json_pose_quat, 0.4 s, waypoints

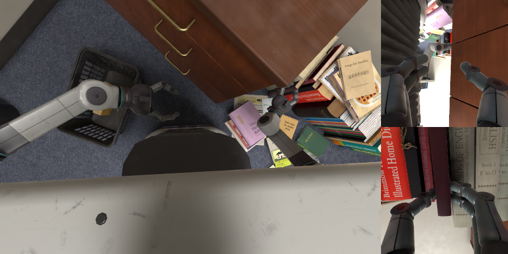R 412 -529 242, 72 -65 -26, 67 74 0, 21, tips 0 -22 146, 12 16 147, -12 17 147. L 350 36 482, -10 -83 -55, 99 -11 0, 56, tips 0 37 146, 12 -36 147, -12 -36 147. Camera 311 -3 1056, -8 -2 -100, -5 -100 3
{"right": {"position": [0.412, -0.529, 0.242], "rotation": [0.567, 0.285, 0.741, -0.218], "gripper": 0.021, "thumb": [0.000, -0.022, 0.146], "index": [0.012, 0.016, 0.147], "middle": [-0.012, 0.017, 0.147]}, "left": {"position": [0.350, 0.036, 0.482], "rotation": [0.315, 0.658, 0.586, -0.353], "gripper": 0.056, "thumb": [0.000, 0.037, 0.146], "index": [0.012, -0.036, 0.147], "middle": [-0.012, -0.036, 0.147]}}

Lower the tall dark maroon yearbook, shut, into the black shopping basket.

{"right": {"position": [0.412, -0.530, 0.245], "rotation": [0.563, 0.287, 0.745, -0.216], "gripper": 0.002, "thumb": [0.000, 0.008, 0.131], "index": [0.012, -0.006, 0.137], "middle": [-0.012, -0.005, 0.137]}, "left": {"gripper": 0.057, "middle": [-0.012, -0.037, 0.147]}}
